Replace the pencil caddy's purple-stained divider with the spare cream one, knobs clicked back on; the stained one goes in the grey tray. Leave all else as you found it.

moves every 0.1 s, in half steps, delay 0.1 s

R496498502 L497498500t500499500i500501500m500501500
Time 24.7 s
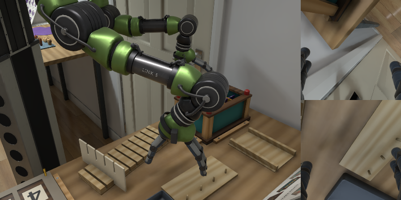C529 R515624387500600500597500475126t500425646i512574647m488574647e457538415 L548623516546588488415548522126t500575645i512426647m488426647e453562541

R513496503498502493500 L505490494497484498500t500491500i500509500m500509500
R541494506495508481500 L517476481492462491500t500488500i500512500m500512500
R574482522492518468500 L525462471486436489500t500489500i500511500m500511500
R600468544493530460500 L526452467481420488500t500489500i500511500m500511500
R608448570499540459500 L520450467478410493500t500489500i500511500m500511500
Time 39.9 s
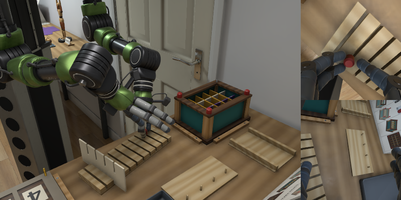C529 R500600401571570502548454425126t500425645i512574647m488574647e399568436 L493631435500600505486505401023t500521645i512481646m488481646e448566522

L499496502
L499474502
L499444502
L499404502
L505376504500498500500
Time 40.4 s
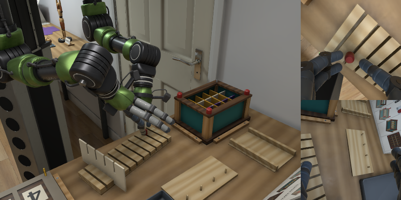C529 R500600401571570502548454425126t500425645i512574647m488574647e399568436 L493625435500600505486505401026t500522645i512479646m488479646e447566522

L530370510500496500500
L564386522499492502500
L603422534497488500500
R502498504 L629458539497486500500
R515486517502500504500 L643482544498484499500
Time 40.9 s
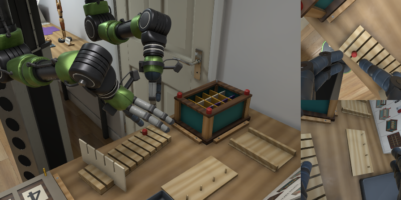C529 R500600401571570502548454425126t500425645i512574647m488574647e399568436 L504603439500600503491503400026t500522645i512479646m488479646e451565520

R530474536504500508500 L649492546500484500500
R558476565507500513500 L649494546498484499500
R584488595510500520500 L649496546498484499500
R603498615512500524500 L649496546498484499500
R612502624514500528500 L650496548498482499500
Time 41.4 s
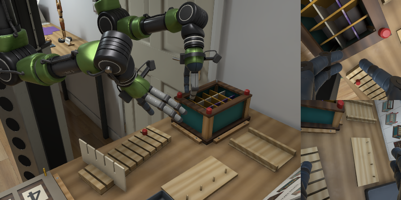C529 R512598414563577505552463423126t500425645i512574647m488574647e409568430 L539602448499600502504502400026t500522645i512479646m488479646e469559515

R613502625514500528500 L650496548498482499500
R613502625514500528500 L649494546497484498500
R613504625514500528500 L647494545498484496500
R612504627514500528500 L644494545498484496500
R613504625516500528500 L626494539500486497500
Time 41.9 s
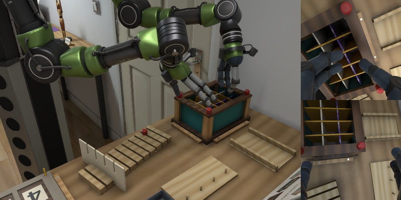C529 R536599440546588513558481420126t500425645i512574647m488574647e436563429 L570601458499600501516501401026t500522645i512479646m488479646e489548512

R610504623515500527500 L601494533498488499500
R592514601513498523500 L564494522
R567526577509498517500
R537524544 L506496505
hold
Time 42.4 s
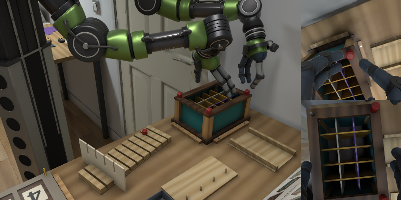C529 R554603460531593520560497420126t500425645i512574647m488574647e460550433 L585601462499600500521500402026t500522645i512479646m488479646e500539512

hold
hold
R498500499
hold
hold
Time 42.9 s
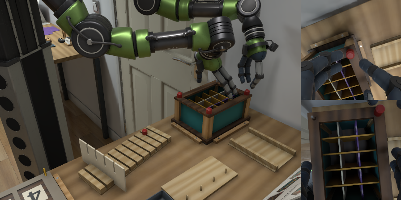C529 R554604461531593521560497420126t500425645i512574647m488574647e461549433 L584601462500600500521500402026t500522645i512479646m488479646e500539512

hold
R497498498 L496498499
L494498498
hold
hold
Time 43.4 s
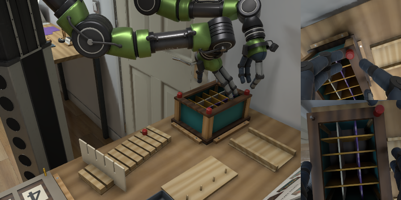C529 R555604461532593521560497420126t500425645i512574647m488574647e461549433 L584601462500600500521500402026t500522645i512479646m488479646e500539512

R497500500
hold
hold
R496510502500502500500 L497514500
R494522501 L497530500500498500500
R494530501 L497544500
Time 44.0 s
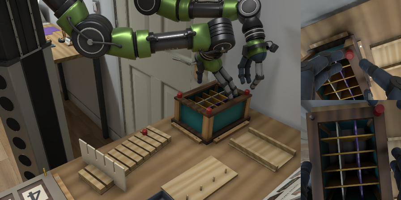C529 R555606461532593520559497420126t500425645i512574647m488574647e460550433 L584603462500600500521500402026t500522645i512479646m488479646e500539512

R496530499 L498542499t500497500i500504500m500503500
R498528499 L498530499t500496500i500505500m500504500
R497526500 L497516500
R496518499 Lt500496500i500505500m500504500
Lt500496500i500505500m500504500
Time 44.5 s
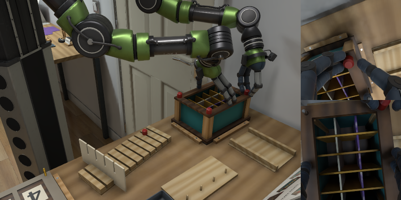C529 R555610461532592521559497419126t500424645i512574647m488574646e461549433 L584609462500600500522500402018t500518645i512484647m488483646e502537511

R496516499 Lt500496500i500505500m500504500
Rt500501501 L500500500t500496500i500502500m500504500
Rt500502501 Lt500496501i500499500m500504501
Lt500501500m500504500
Lt500496498i500505498m500503499
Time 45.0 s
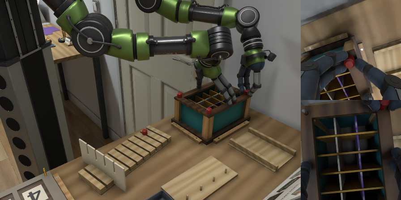C529 R555610461532592521559498419126t500424645i512574647m488574646e461549433 L584609462500600500522500402011t500514646i512486647m488486647e502537511

Lt500488494i500513495m500509495
L500498500t500484492i500514494m500511494
Rt500503501 L500492500t500485493i500512495
L500488500i500511496m500510496
L500484500t500484493i500513495m500512495
Rm500499501 L500480500t500482491i500515494m500514494
